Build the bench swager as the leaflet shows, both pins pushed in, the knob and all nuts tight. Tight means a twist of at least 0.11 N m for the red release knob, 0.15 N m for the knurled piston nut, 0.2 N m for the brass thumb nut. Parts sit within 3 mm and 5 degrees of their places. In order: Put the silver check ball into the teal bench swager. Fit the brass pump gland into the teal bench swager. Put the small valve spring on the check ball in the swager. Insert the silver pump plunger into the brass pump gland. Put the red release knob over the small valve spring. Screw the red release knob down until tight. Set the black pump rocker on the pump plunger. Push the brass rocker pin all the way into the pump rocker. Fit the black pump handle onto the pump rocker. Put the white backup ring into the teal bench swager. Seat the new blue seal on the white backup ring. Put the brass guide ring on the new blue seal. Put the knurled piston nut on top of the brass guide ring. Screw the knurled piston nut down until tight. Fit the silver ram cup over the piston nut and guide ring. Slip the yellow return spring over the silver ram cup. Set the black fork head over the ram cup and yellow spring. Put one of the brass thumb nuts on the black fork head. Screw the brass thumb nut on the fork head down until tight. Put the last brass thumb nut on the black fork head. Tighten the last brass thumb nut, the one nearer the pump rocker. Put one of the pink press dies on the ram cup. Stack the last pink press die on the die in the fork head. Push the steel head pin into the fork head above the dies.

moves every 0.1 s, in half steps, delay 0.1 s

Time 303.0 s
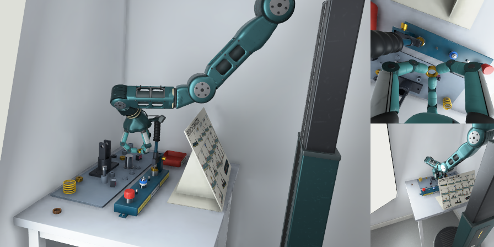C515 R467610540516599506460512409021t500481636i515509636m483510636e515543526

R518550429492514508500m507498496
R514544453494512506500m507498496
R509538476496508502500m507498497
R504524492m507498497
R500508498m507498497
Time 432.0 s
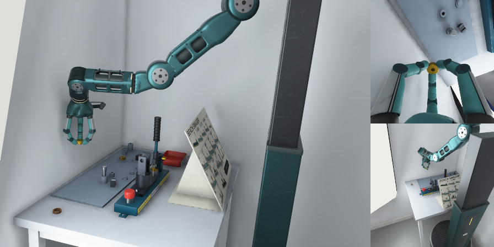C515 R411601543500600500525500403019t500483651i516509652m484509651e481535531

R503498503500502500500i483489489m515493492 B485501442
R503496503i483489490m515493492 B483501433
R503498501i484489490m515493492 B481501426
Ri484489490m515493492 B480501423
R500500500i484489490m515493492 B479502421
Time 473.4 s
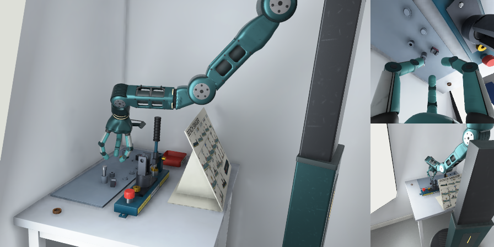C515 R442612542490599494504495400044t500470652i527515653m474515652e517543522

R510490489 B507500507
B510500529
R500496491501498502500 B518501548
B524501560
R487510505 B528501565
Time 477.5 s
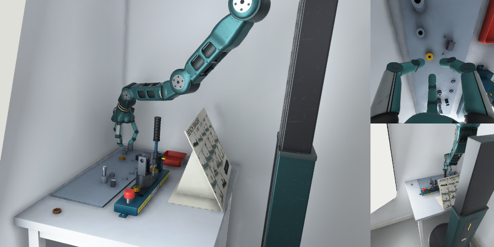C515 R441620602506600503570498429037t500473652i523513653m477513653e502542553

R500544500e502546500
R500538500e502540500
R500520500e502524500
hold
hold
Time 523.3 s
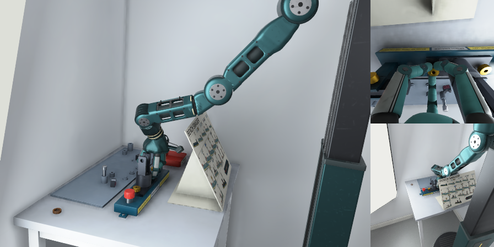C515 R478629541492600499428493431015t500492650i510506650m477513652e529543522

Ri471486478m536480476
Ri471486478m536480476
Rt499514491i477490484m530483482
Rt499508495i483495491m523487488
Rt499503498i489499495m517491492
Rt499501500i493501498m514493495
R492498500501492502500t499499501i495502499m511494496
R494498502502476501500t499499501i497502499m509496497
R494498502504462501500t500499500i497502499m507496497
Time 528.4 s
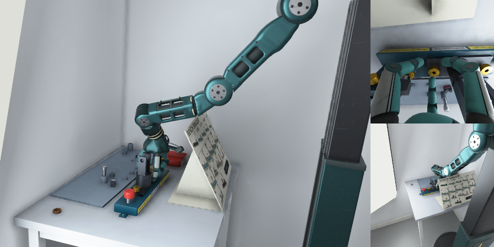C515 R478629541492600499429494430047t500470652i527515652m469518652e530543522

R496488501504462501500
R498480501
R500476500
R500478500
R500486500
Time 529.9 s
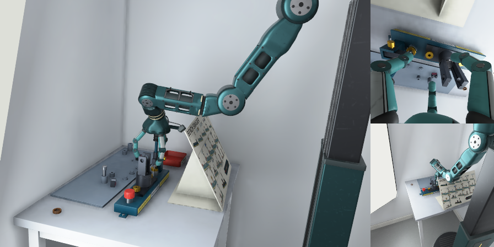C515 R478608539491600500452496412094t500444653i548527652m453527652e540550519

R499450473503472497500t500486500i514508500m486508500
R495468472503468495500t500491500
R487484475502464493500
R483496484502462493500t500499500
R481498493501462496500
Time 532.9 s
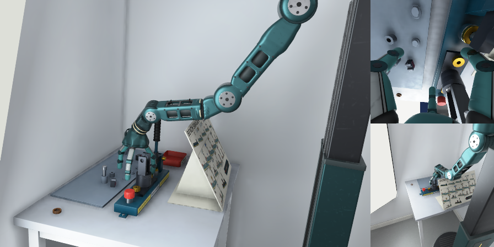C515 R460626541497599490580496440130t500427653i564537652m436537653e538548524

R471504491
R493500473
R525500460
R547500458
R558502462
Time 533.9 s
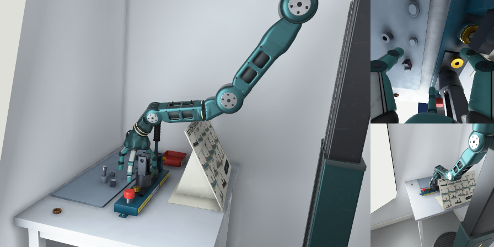C515 R460627539497599490581497441130t500427653i564537652m436537653e539549524

R507504471i499499501
R542504464i496498501
R558502462i496497501
R552506492
R529512530
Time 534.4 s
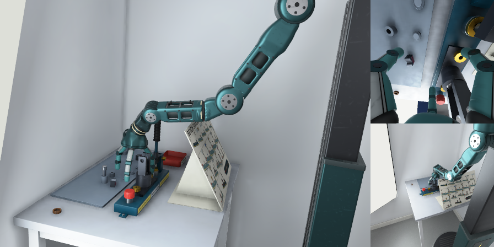C515 R462626536498600491582496442131t500427653i565537651m436537653e540550521

R463502539
R432504516
R457502485i501500500
R509500464
R550500455
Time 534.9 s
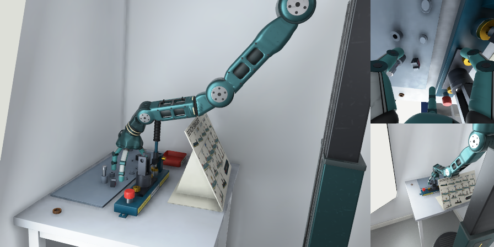C515 R456628538498599490580495440130t500427653i563536652m436537653e532545524

R562498461
R554502492
R534506520i509505498
R492508517i515509497
R447500502
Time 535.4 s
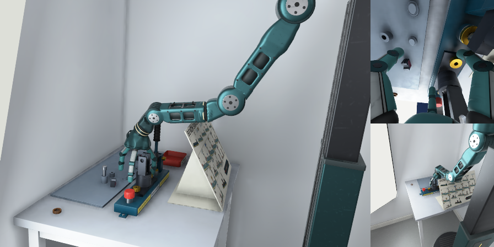C515 R463628540497599490582497442128t500427653i560535653m436537653e542551523

R460498482i502501500
R506502469i498499501
R545504465
R561502463i496498501
R554506492
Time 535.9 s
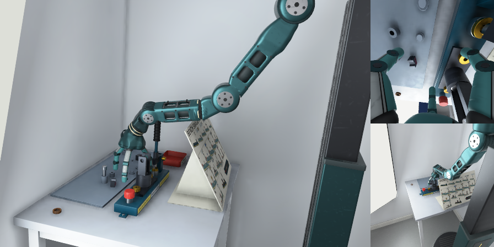C515 R458626538496600492582499443128t500427653i561535653m436537653e537548522

R539510521
R523514525i506503499
hold
R497502513
hold
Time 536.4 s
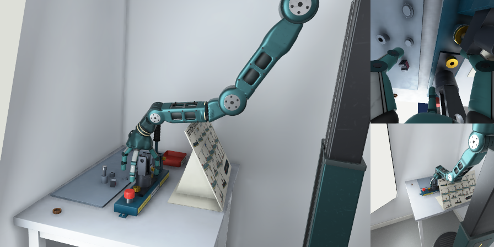C515 R464627540497599490580496440130t500427653i563536653m436537653e542550523

hold
hold
hold
R501498496
hold
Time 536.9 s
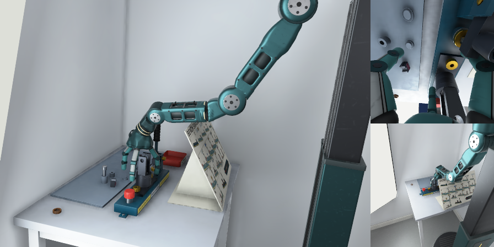C515 R464627541497599490580496440130t500427653i563537652m436537653e542550524

R500500500
hold
hold
R465500493
R434500487
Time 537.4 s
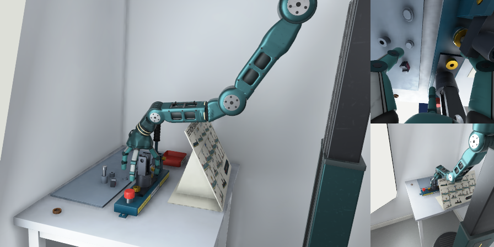C515 R464627541497599490580496440130t500427653i563537652m436537653e542551523

R455496473
R509500462
R547502458
R562502461
R555506489
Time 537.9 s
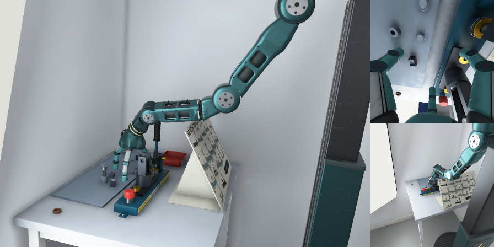C515 R458626538496600493582499443127t500427653i559534653m436537653e538548522

R534510518i508504499
R490512515i512507498
R443500503i506503499
R460500484i501500500
R505502472i497498501
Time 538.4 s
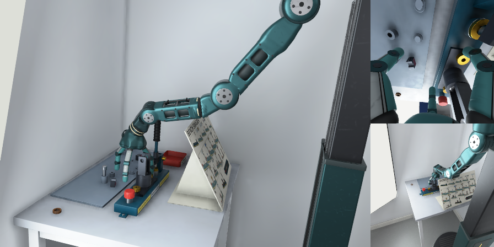C515 R457627538497600491581496441134t500427653i568539651m436537653e535546524

R544502461i494497501
R560502461i493496502
R553506490i495497501
R518508535
R460500544i499499500
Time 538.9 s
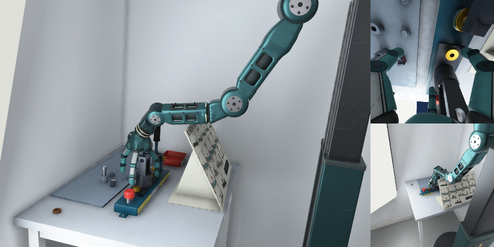C515 R465627536498600491581496441129t500427653i563536653m436537653e543551521

R431504521i501501500
R459502486
R512500461
R552498453
R561498459
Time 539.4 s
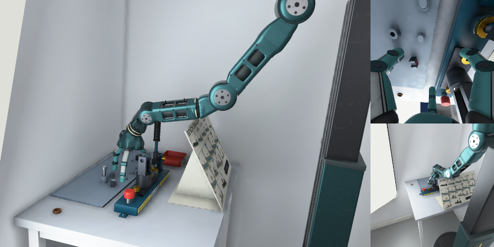C515 R457627538497600492581498441128t500427653i561535653m436537653e535547522

R553504490i505503499
R534508518i510506498
R494508514i515508497
R450500499
R462498481i501501499
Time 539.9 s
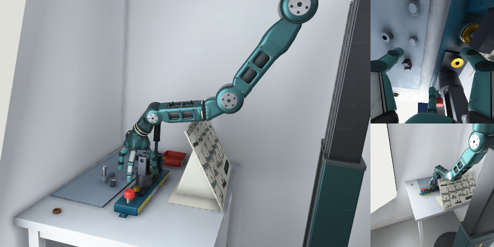C515 R460627539497599490581497441131t500427653i565537653m436537653e539549523

R504502470
R541500460i494496502
R555496456i492496502
R538500488i493496502
R500502539i494496502
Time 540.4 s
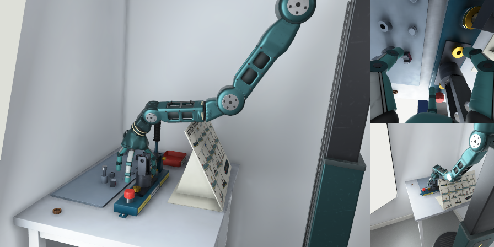C515 R463626533498600490581496441131t500427653i565537652m436537653e541550520

R481498551i497498501
hold
Ri501501500
Ri502501500
R505496495
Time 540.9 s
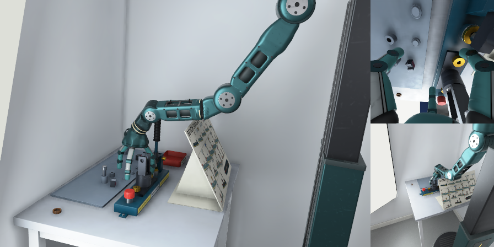C515 R460626541498599490580496440128t500427653i561535653m436537653e539549523

hold
hold
R498502501
hold
hold
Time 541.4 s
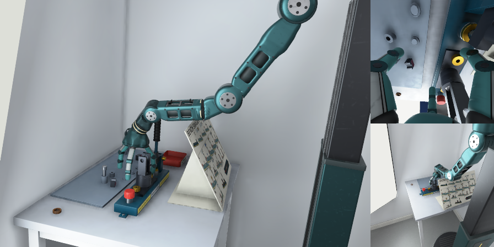C515 R461625540497599490580496440129t500427653i563536653m436537653e539549523

hold
hold
R500482500t500506500i497498500m505497500
R500462500501504498500t500511500i492495500m509495500
R501442498504514493500t500511500i491495500m510494500
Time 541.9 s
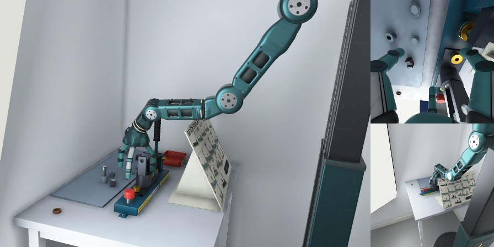C515 R461623540497599490580496440124t500430653i561535653m439535653e539549523

R504432491507524488500t500508500i491495500m510494500
R507428486509534487500t500505500i491495500m510494500
R510432485511538487500t500504500i491495500m510494500
R512442484511542489500t500505500i491495500m510494500
R517454487509544494500t500507500i490495500m510494500
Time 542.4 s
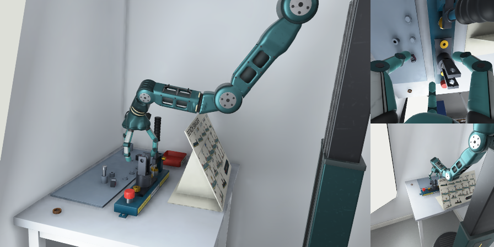C515 R463606537505600497561495421094t500442653i547527653m454526653e537548520

R524470487506546498500t500508500i490494500m510494500
R525478487502546501500t500508500i490494500m510494500
R527486486501546504500t500510500i489494500m511494500
R527492486501546504500t500512500i490494500m505497500
R527496486501546504500t500512500i494497500m505497500
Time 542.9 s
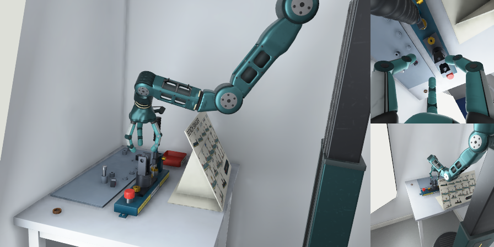C515 R469599534503600499524498403063t500455653i533519653m469518653e537548516

R525496487501546504500t500512500i496498500
R525498491500544506500t500507498i489494496m512493497
R524498496500544506500t500502500i499499500m501499500
R524500506500546506500t500502500i501501500
R521506515499546504500
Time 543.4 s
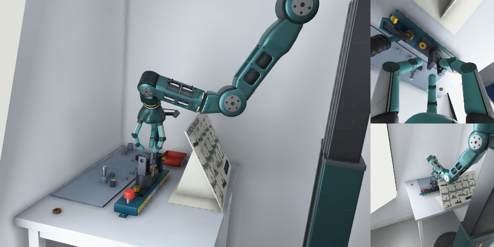C515 R475599531497600499483498401042t500467652i524514652m476514652e540550515

R516524527497542503500
R507544535497538503500
R501564529496530501500
R496578516498520499500
R491576506499512498500
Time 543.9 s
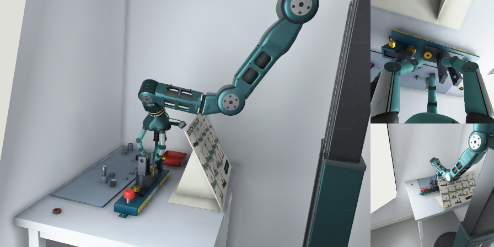C515 R478609538494600498452495413046t500469652i527516652m473516653e539549518

R493570506499508498500
R499556511
R502542514500502500500
R503524512
hold
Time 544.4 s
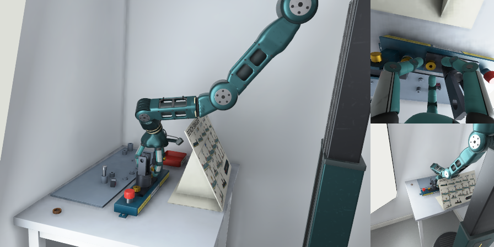C515 R477624541495600498447496415046t500469652i527516652m473516653e534546520

hold
hold
hold
hold
R499500502
R497502505
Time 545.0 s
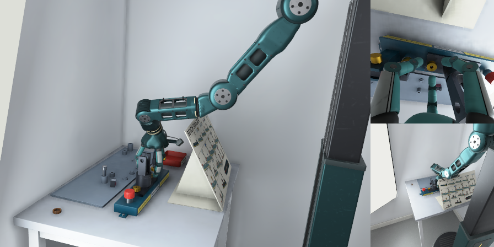C515 R477624541495600498447496415046t500469652i527516652m473516653e533546521

hold
hold
hold
R502508499
R502516499
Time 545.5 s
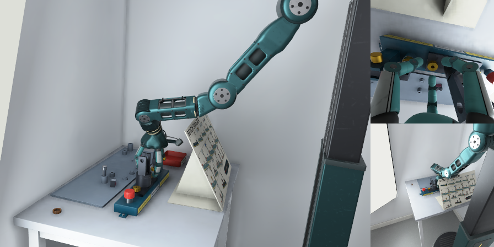C515 R477625541495600498447496415046t500469652i527516652m473516653e533545521

R500518500
R498516501
R500510500
R500504500
hold
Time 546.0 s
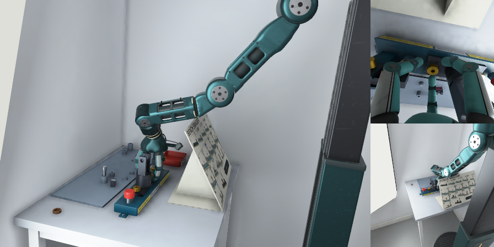C515 R477629541495600498447496415046t500469652i527516652m473516653e531544521

hold
Rt500503500i498499500m503499500
Rt500505500i496497500m504497500
Rt500505500
Rt500505500i496497500m505497500
Rt500505500i496497500m505497500
Rt500505500i496497500m501500500
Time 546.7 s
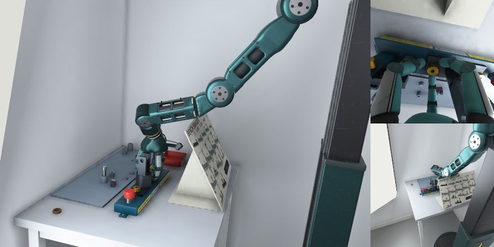C515 R477628541495600498447496415036t500475652i523513652m477513653e531544521

Rt500505500i496497500
Rt500505500i496497500
Rt500505500i496497500
Rt500505500i495497500
Rt500505500i495497500
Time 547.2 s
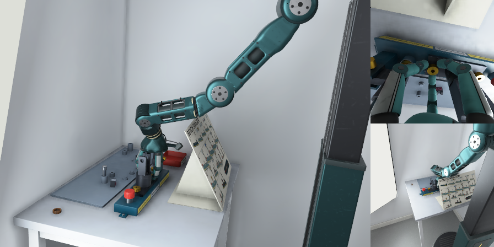C515 R477628541495600498447496415026t500483652i517510653m477513653e531544521

Rt500505500i495497500
Rt500501499i499499499m502499499
Rt500510495i486492492m516491493
Rt500520488i475486482m528484484
Rt500523486i471484478m532482480
Rt500522486m532482480
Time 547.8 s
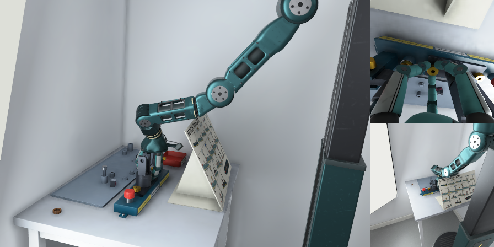C515 R477629541495600498447496415018t500487652i512507652m478513652e531544521

Rt500524484i470483475m535480476
R498498499500502500500i470483475
R497498497498516501500i469483475m536479475
R499498496498530499500
R497498497498538499500
R497496495498536499500
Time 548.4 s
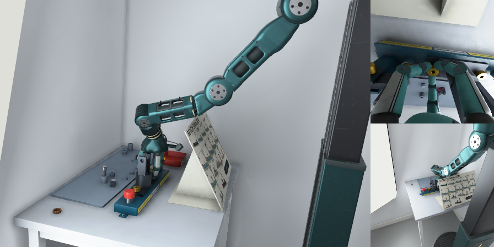C515 R478629541495600498439495421016t500489650i511506651m478513652e529542522

R495496495500524500500t500521487i470484476m535479476
hold
Rt500519487i471485476m536479475
Ri471485477
Rt499517490i473487480m534480478
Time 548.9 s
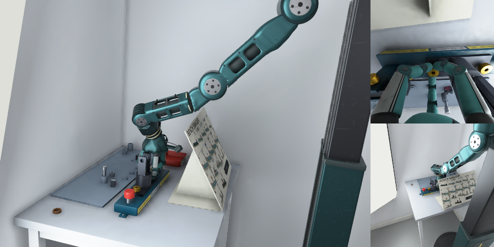C515 R478629541496600498426496432014t500492649i510506651m477513653e525539523

Rt499511494i480491487m527484485
Rt499505498i487496493m520489491
Rt499502499i491499495m516491493
Rt499500500i493501497m513493495
R494498500501484502500t499499500i495502498m511494495
R494498502501466502500t499499501i497502499m509495497
R494498502501458502500t500499500i498502499m507496497
R496498501502460501500t500499501i498501500m506497498
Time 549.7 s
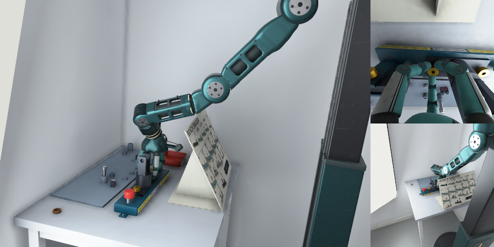C515 R478629541496600498437495422019t500488652i512507652m477513653e527541522

R498500499502472501500i498501499m505497498
Ri498500499
R499500498i498500499m504498499
Ri498500500
Rt500503498i495498498m506496497
Rt500511494i484492492m517490492
Rt500520488i473486482m529484483
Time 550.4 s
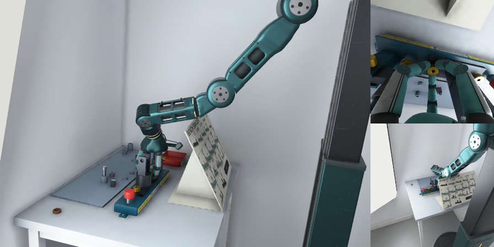C515 R477629542495600498450496413019t500487652i513507652m478513652e531544521

Rt500526483i467482473m536480475
R499498498500502500500t500525484i468483474
R499498496498518501500i469483475
R498498494498534501500t500523485i469484475
R497498495498542499500i469484475
R496498493498542499500i469484475
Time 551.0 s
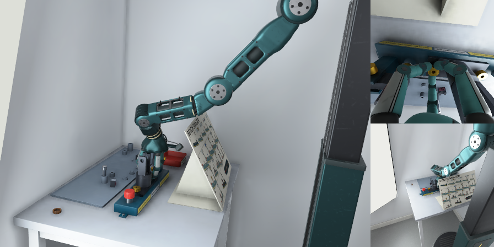C515 R478629542495600498438495422016t500490650i511506651m478513652e529543521

R495496495498528501500i470485476
Rt500520487i471485476
Rt499519488i471486477
R493496498500502500500t499519488i471486477
Rt499519488i471487477
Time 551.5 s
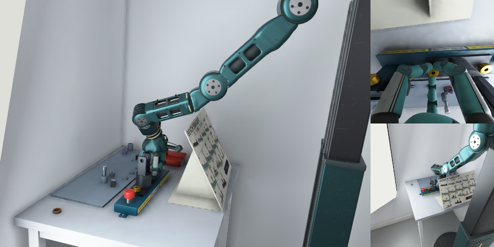C515 R478629541495600497426495433014t500492649i509505650m477513652e525539523

Rt499518488i471487477
Rt499516490i473489480m534480478
Rt499511494i479493487m528484484
Rt499504498i486498493m521489490
Rt499501500i491501496m516491493
R494498500501498502500t499499501i494502498m514493495
R494498500501484502500t499499501i496502499m511494496
R494498502501468502500t499499500i497502499m509495497
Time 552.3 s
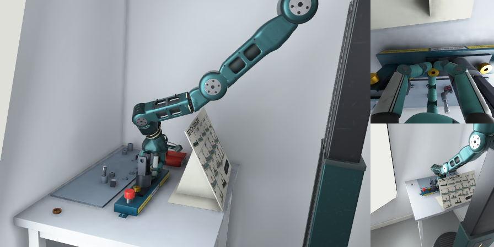C515 R478629541495600498427495431017t500489651i511506651m476514653e525539523

R494498502502458501500t500498500i498502499m507496497
R494498502502458501500i498502499m506497498
R496500499502472501500i498501499
Ri498500499
Ri498500499m504498499
